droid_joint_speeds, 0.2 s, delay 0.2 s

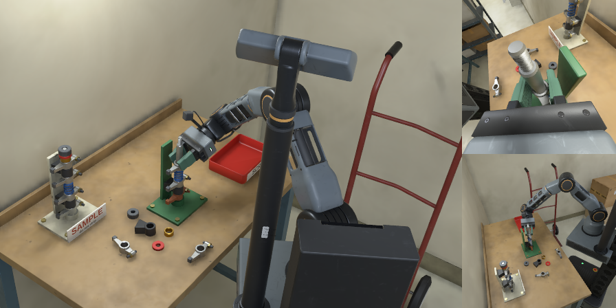R joints -31 41 92 64 81 47, 377 381 170, -61 67 -42, 74 67 -1, 29. Torso joints 538. Base. Camera -984 293 1202, 81 -4 -59, 2 -100 8

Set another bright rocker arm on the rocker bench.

[0.00, -0.19, 0.00, -0.02, 0.08, 0.17, 1.00, 0.000, 0.000, 0.000, 0.00]
